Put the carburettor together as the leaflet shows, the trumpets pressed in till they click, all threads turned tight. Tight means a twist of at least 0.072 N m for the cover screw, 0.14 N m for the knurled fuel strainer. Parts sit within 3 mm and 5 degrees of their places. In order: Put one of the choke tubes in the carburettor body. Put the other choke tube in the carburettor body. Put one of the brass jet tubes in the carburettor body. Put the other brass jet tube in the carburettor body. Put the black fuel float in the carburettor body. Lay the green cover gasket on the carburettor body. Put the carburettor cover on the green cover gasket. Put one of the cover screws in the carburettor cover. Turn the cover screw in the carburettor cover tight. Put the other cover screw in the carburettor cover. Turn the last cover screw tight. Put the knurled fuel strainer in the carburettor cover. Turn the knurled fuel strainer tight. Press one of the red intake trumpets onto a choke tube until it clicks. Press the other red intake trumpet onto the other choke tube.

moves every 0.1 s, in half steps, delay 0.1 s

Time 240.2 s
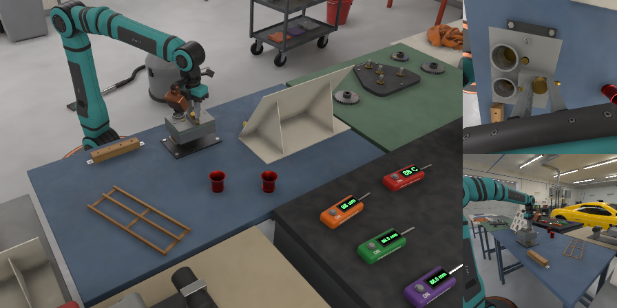C538 R461723590500600500568500427025

R499498501500638500500
R499498502500636500500
R499498502500634500500
R498498502500600500500
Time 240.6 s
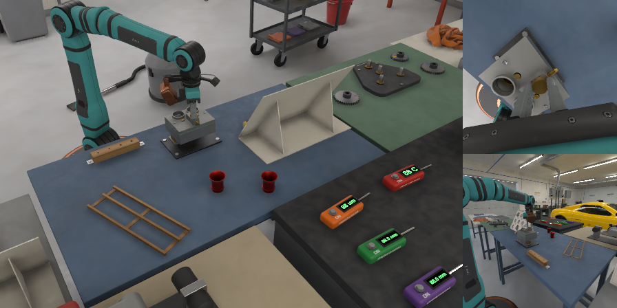C538 R461723590500600500495500400025

R498498502500558500500
hold
hold
hold
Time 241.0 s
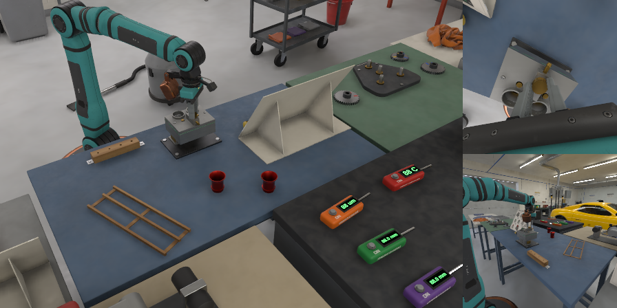C538 R461723590500600500470500405025

hold
R499498503500456500511
R499498503500410500500
R499498502500376500500
R498496502500366500500
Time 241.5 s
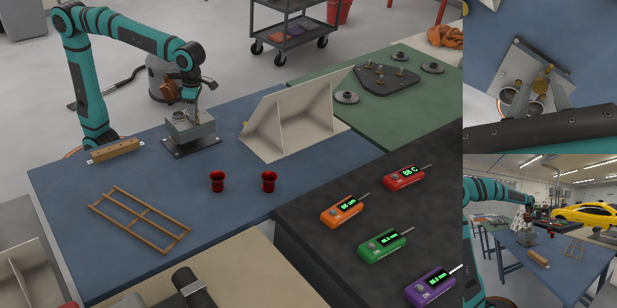C538 R461723590500600500500500400036

R498496502500364500500
R498496501500364500500
R497498501500362500500
R496498502498362499500
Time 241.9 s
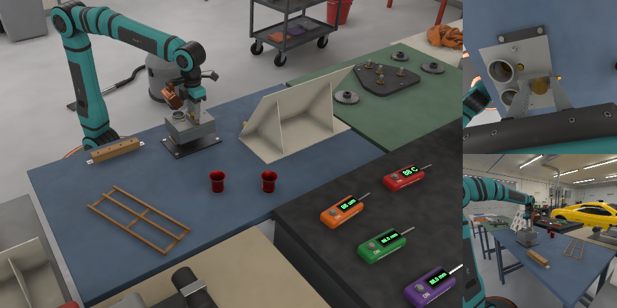C538 R461723590500600500571500430036

R497498503499362498500
R496496502499364498500
R498496501500364500500
R498496500500364500500
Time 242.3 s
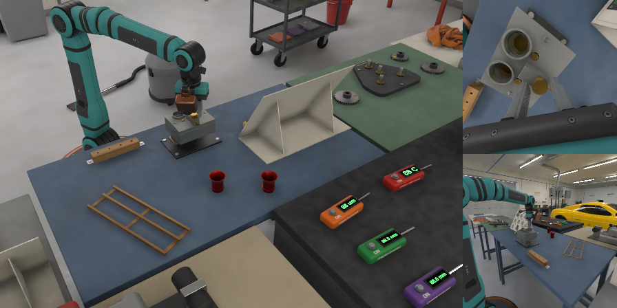C538 R461723590500600500600500503036

R498498502500364500500
R497498503500364500500
R498498503500364500500
R499498501501362499500
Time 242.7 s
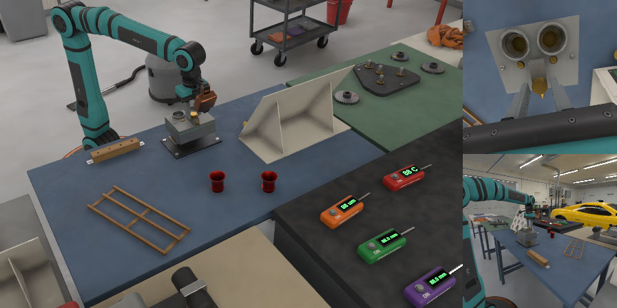C538 R461723590500600500568500574036

R498498501502362499500
R498496501500362500500
R496496501500364500500
R498496502500364500500
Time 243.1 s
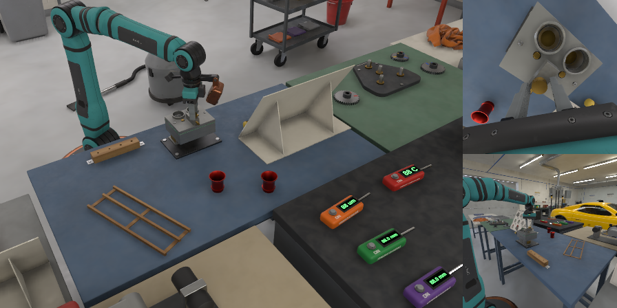C538 R461723590500600500493500600036

R498498502500364500500
R497498501500364500500
R497498501500364500500
R497498500500362500500
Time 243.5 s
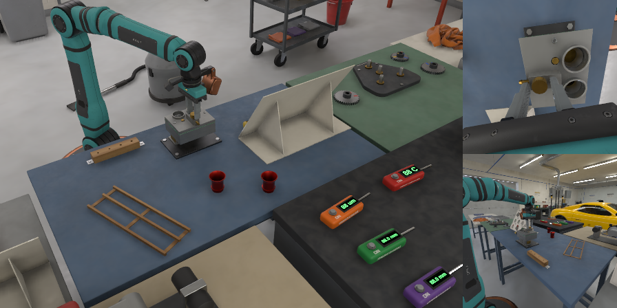C538 R461723590500600500424500565036

R498498501501362502500
R499496503501362502500
R498496502500364500500
R498496502500364500500
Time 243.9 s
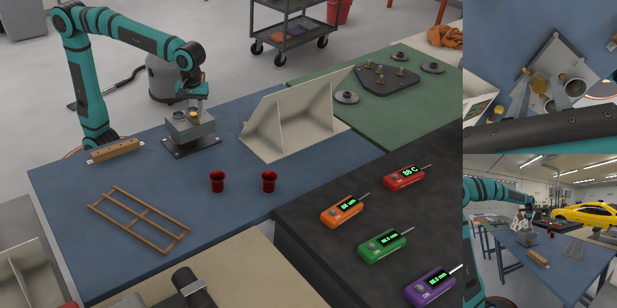C538 R461723590500600500401500490036

R498498502500384500500
R497498501500426500500
R499498502500486500464
R499498502500552500500
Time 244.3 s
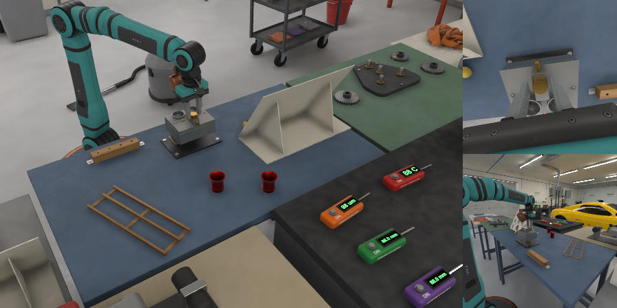C538 R461723590500600500424500435036

R497498503500600500500
R498498503500626500500
R498498504500636500500
R498498501500638500500
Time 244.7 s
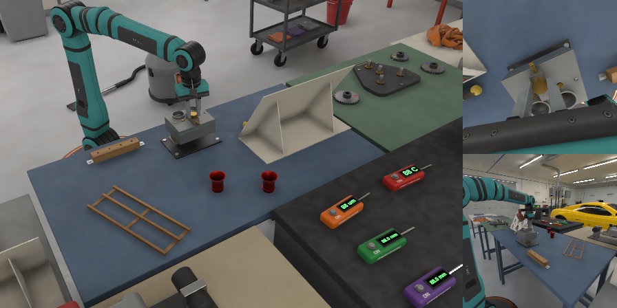C538 R461723590500600500401500484025

R498498502500638500500
R498498502500638500500
R499498503500636500500
R499498503500636500500
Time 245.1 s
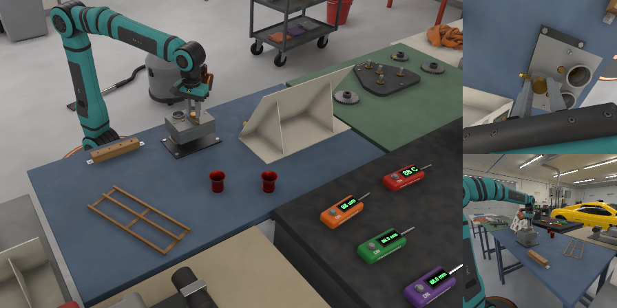C538 R461723590500600500420500560025

R499498501500636500500
R498498503500638500500
R499498502500638500500
R500498502500638500500
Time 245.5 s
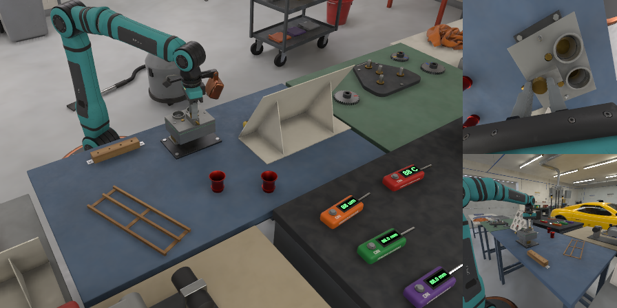C538 R461723590500600500488500599025

R498498502500636500500
R498498502500636500500
R499498503500636500500
R499498503500638500500
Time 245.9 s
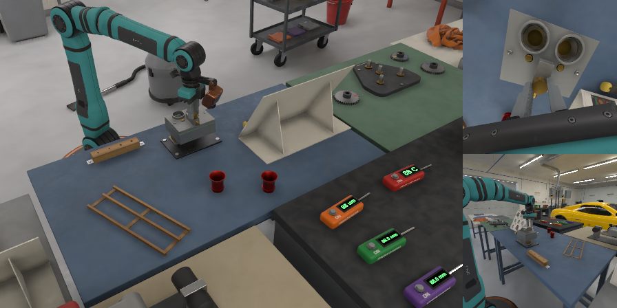C538 R461723590500600500563500578025

R499498501500638500500
R499498502500638500500
R499498502500636500500
R498498502500636500500
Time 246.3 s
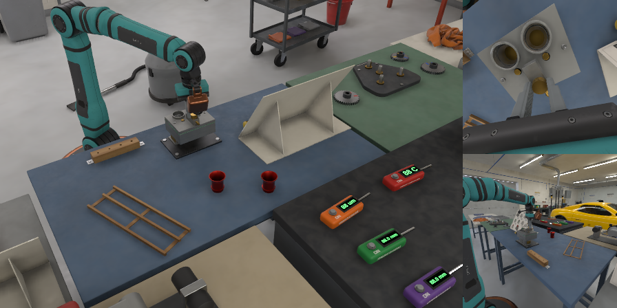C538 R461723590500600500600500508025

R498498502500636500500
R498498502500636500500
R499498503500638500500
R498498501500638500500
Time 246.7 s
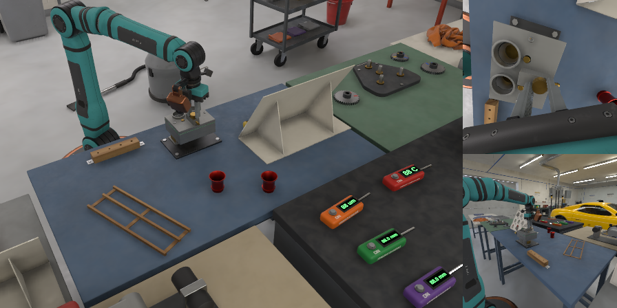C538 R461723590500600500576500434025

R499498501500638500500
R499498502500636500500
R497498501500634500500
R498498502500600500500
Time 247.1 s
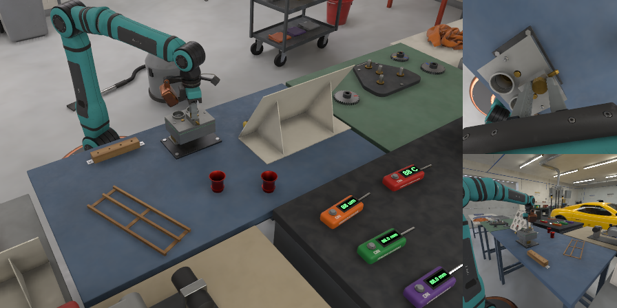C538 R461723590500600500505500400025

R498498502500558500500
hold
hold
hold
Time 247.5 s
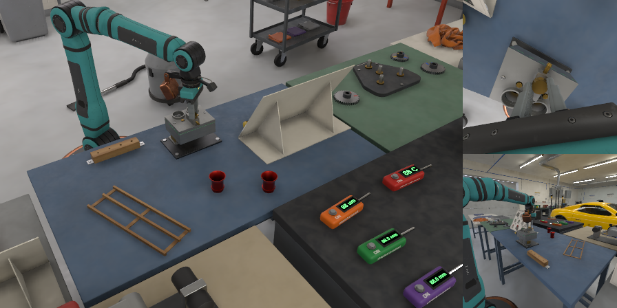C538 R461723590500600500471500404025

hold
R499498503500454500511
R499498503500410500500
R499498502500376500500
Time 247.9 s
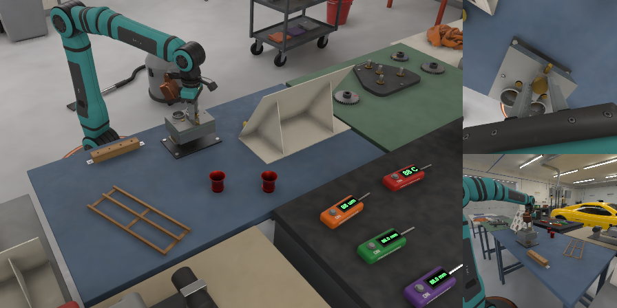C538 R461723590500600500491500400036

R498496502500366500500
R498496502500362500500
R498496501500360500500
R497498501498360499500
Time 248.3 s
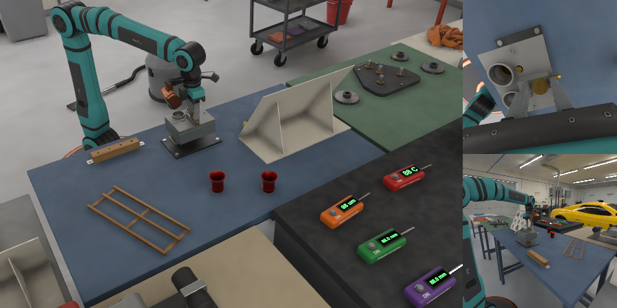C538 R461723590500600500565500424036

R496498502498362499500
R497498502499362498500
R496496502500362500500
R498496501500362500500
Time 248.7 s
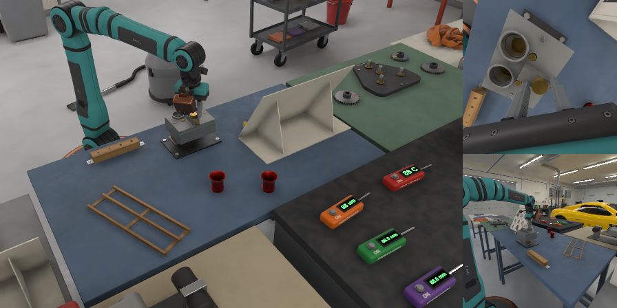C538 R461723590500600500600500495036

R498498502500362500500
R498498502500362500500
R497498501500362500500
R497496501501362498500
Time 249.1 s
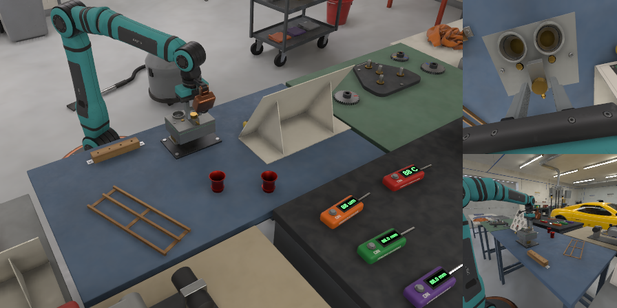C538 R461723590500600500572500569036

R499496501501362499500
R498498501502362499500
R499498503500362500500
R498498502500372500500
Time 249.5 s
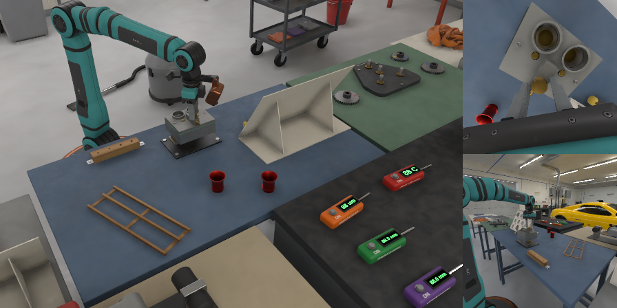C538 R461723590500600500500500600036

R498496502500410500500
hold
hold
R497498501
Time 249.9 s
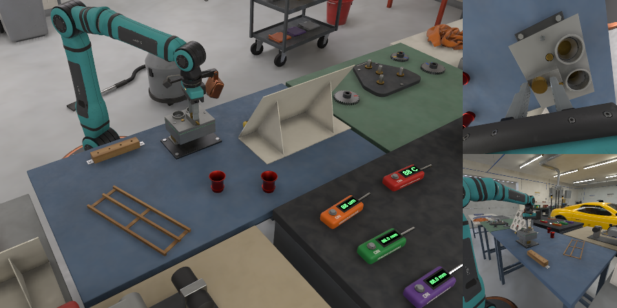C538 R461723590500600500461500592036

hold
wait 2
R497498503499542497484
R497498503499582497500
R497498503499614497500
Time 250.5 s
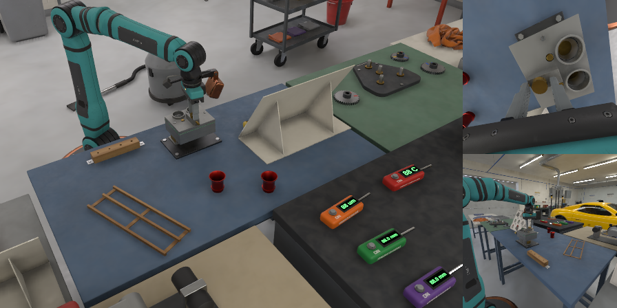C538 R461723590500600500472500596025

R497498504500622500500
R496498502500626500500
R496498503500626500493
R497498503500628500504
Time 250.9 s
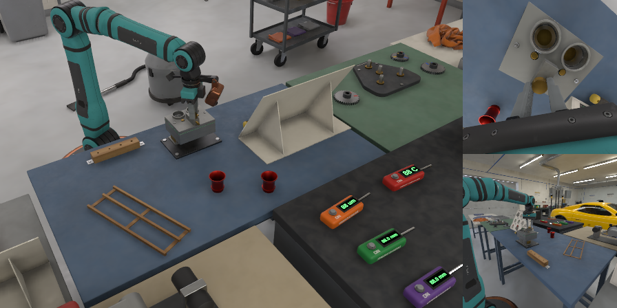C538 R461723590500600500541500591025

R498498504500624500500
R497498503500608500500
R497498503500590500500
R498498503500578500500
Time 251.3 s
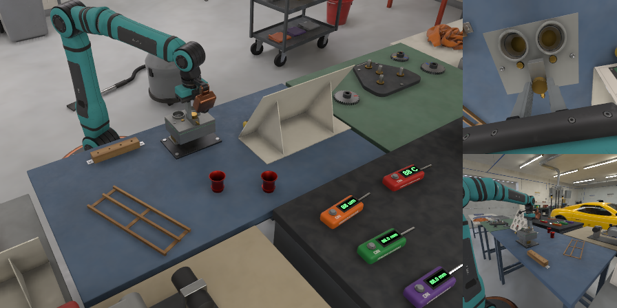C538 R461723590500600500590500544025

R497498503500572500500
R497498503500572500500
R498498502500488500500
hold
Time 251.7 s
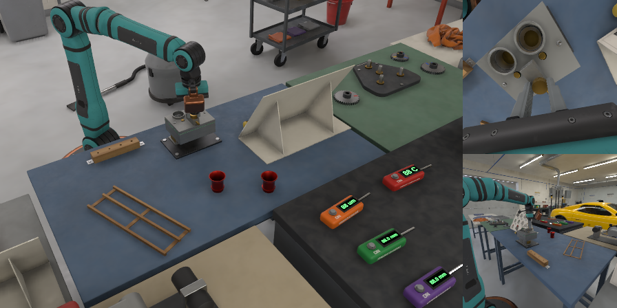C538 R461723590500600500600500505025

hold
hold
hold
R500498500500510500500
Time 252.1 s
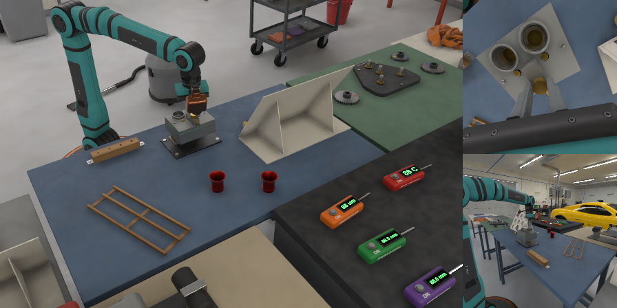C538 R461723590500600500597500524025

R500498500500520500500
R500498500500530500500
R500498500500532500500
R500498502500524500500
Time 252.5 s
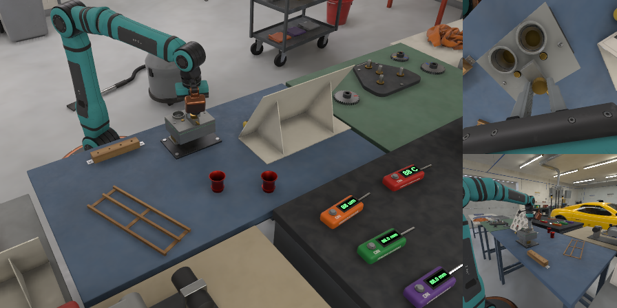C538 R461723590500600500599500513025

hold
hold
hold
hold
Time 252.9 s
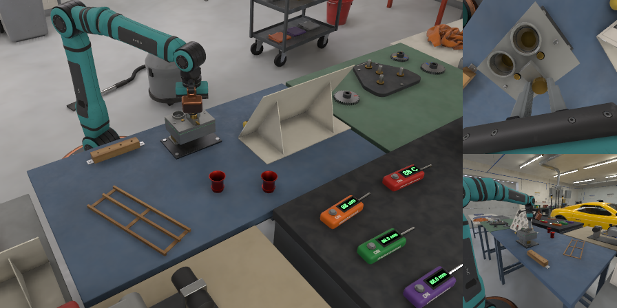C538 R461723590500600500600500506025

R500498502500502498511
hold
hold
R496496500
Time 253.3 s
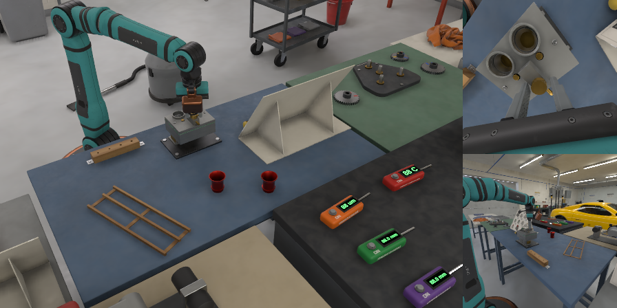C538 R461724590500600500600500505036

hold
hold
hold
R498484502
R500472498498500500504
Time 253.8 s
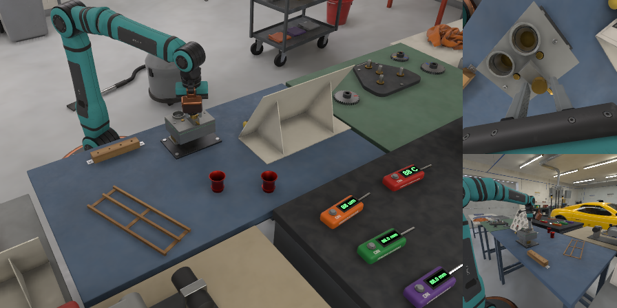C538 R461723590500600500600500505036

R507468480
R516476453500500500512
R528494415
R540510384500500500510
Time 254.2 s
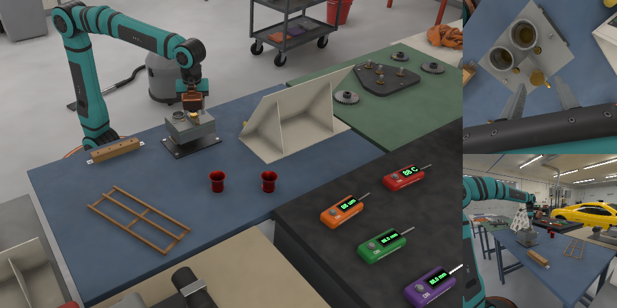C538 R463719585500600500600500505049

R545524364
R547534358498502500509
R547540358
R547546358498502500506
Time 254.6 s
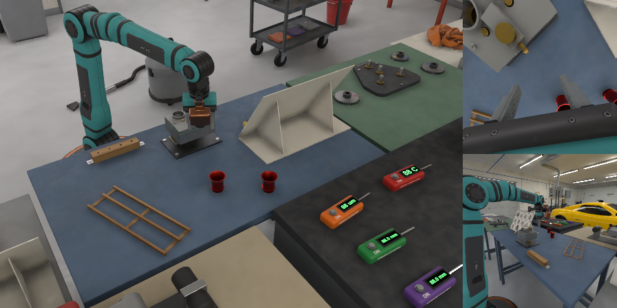C538 R471723562500600500600500504068

R548550360
R545556366
R539558385
R529556411
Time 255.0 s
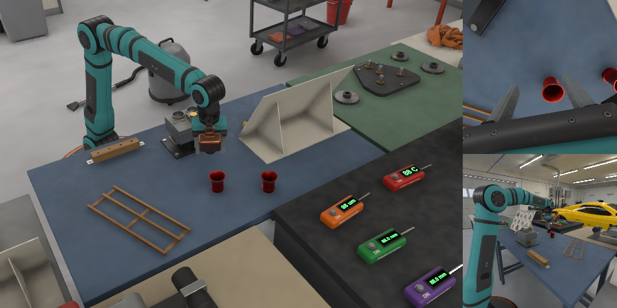C538 R479732539500600500600500504074

R518540447
hold
R500504494
R498498500500500500500
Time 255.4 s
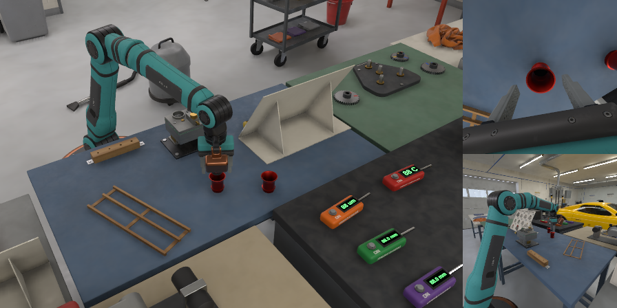C538 R482739530500600500600500504074

hold
hold
hold
R498512502
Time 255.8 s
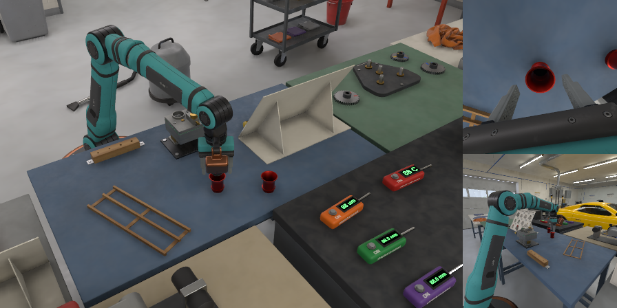C538 R482739529500600500600500504074

R500526502
R500536502500502500500
R500534502
R498522502
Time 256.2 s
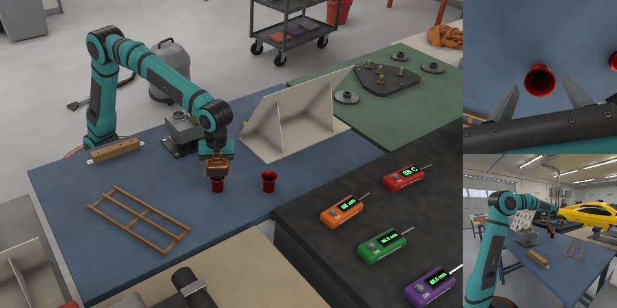C538 R483744529500600500600500503074

hold
hold
hold
R498496502500500500460
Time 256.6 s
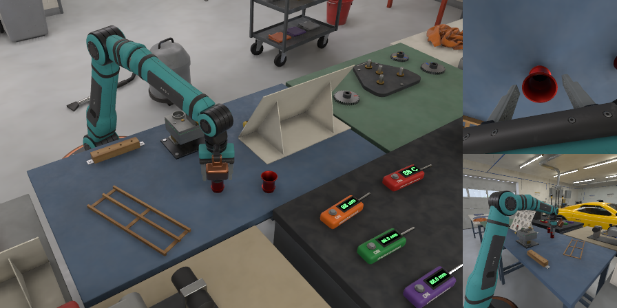C538 R483746530500600500600500503074

R498496502500500500460
R498496502500500500460
R498498500500500500490
R498496500500500500490
R498496500500500500490
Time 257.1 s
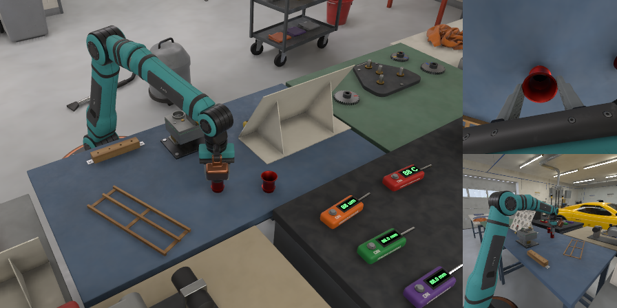C538 R483746530500600500600500503055

hold
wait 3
R496458510
R489418520
R477380543
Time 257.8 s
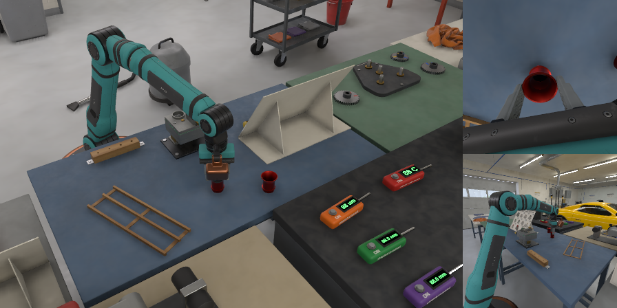C538 R482743530500600500600500503055

R464368567
R451374593
R441384610
R434400622500498500500
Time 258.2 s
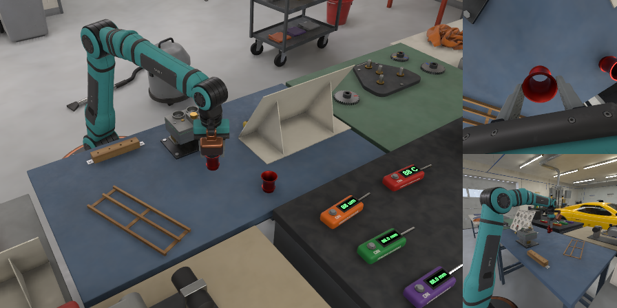C538 R477723541500600500600500503055

R430412632
R428426638
R425438641
R423454645
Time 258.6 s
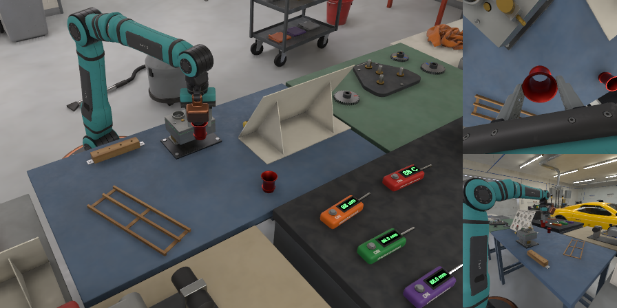C538 R465708563500600499600500504055

R421468647
R420490649
R425514641
R442542610
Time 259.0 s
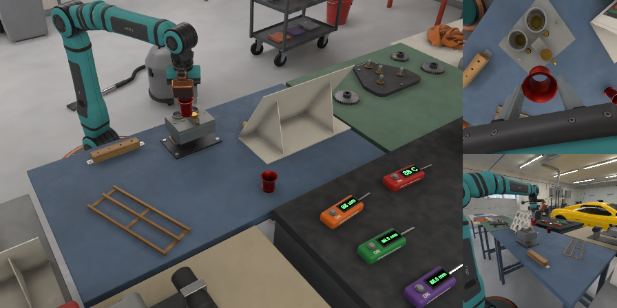C538 R452704588500600499600500504055

R461562573
R481552537
R491530516
R496508506
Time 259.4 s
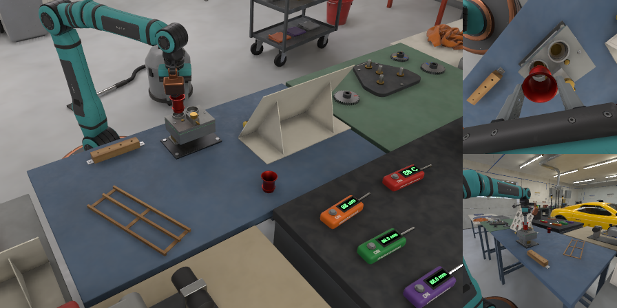C538 R446713600500600500600500504055

hold
hold
R498498502
R498502502
R496506502
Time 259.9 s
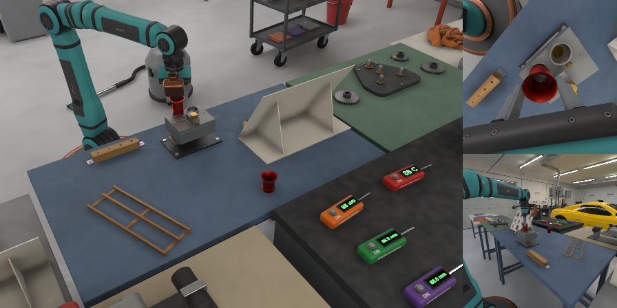C538 R446714600500600500600500504055

R496510502
R496512502
R498512502
R498512502
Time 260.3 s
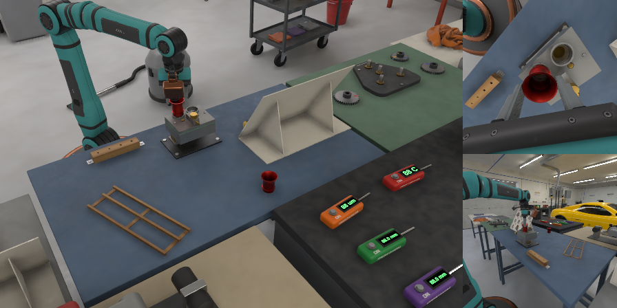C538 R446716600500600500600500504055

R500510502
R498512502
R498512502
R498512502
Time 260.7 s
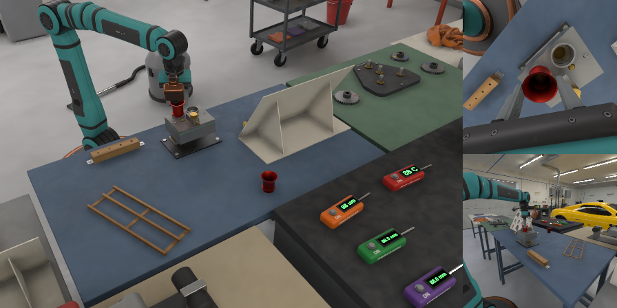C538 R446718600500600500600500504055

R498512502
R498516502
hold
R498516502
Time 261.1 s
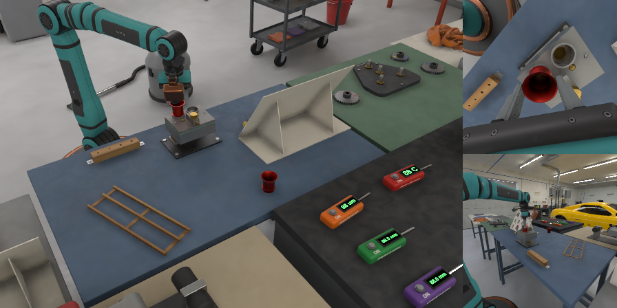C538 R446718600500600500600500504055

hold
hold
R498504502
R498496502
R498494502
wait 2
R498496502500500500513
hold
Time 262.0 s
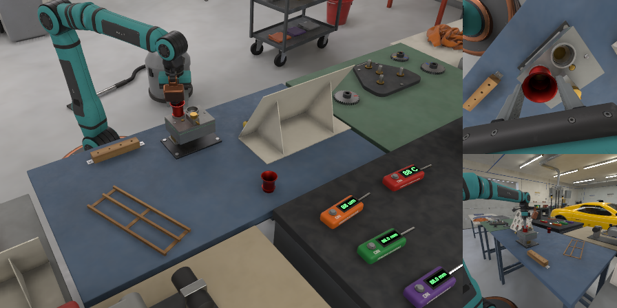C538 R446718600500600500600500504068

R498498502
R498500502
hold
hold
hold
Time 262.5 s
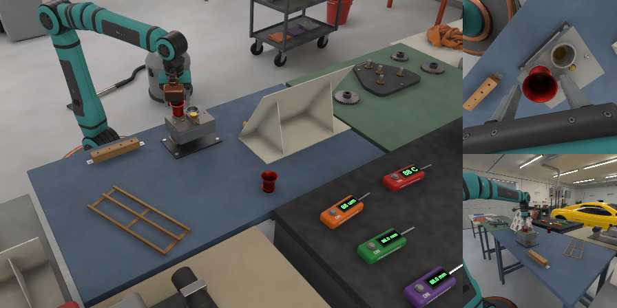C538 R446718600500600500600500504068

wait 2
R498484502
R500468500
R517458487
R537456467500502500500
